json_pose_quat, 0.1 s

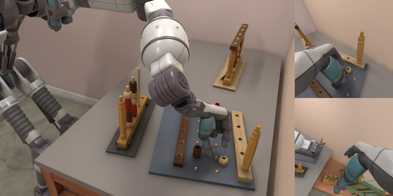R 644 -392 512, 0 0 -100, 100 0 0, 119, tips 21 -14 152, 30 130 154, 6 130 155. L 943 -98 76, 33 -17 -93, -42 -91 1, 22, tips 21 -28 153, 22 -88 155, 9 -54 93. Base. Camera 1012 -674 627, -38 73 -57, 89 46 0
{"right": {"position": [0.644, -0.392, 0.512], "rotation": [0.001, 0.707, 0.707, -0.002], "gripper": 0.119, "thumb": [0.021, -0.014, 0.152], "index": [0.030, 0.130, 0.154], "middle": [0.006, 0.130, 0.155]}, "left": {"position": [0.943, -0.098, 0.076], "rotation": [0.048, 0.959, -0.211, 0.185], "gripper": 0.022, "thumb": [0.021, -0.028, 0.153], "index": [0.022, -0.088, 0.155], "middle": [0.009, -0.054, 0.093]}, "base": [0.000, 0.000, 0.000]}

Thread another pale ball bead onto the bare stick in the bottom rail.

{"right": {"position": [0.644, -0.391, 0.512]}, "left": {"position": [0.944, -0.098, 0.072], "rotation": [0.047, 0.958, -0.212, 0.189], "middle": [0.009, -0.054, 0.092]}}
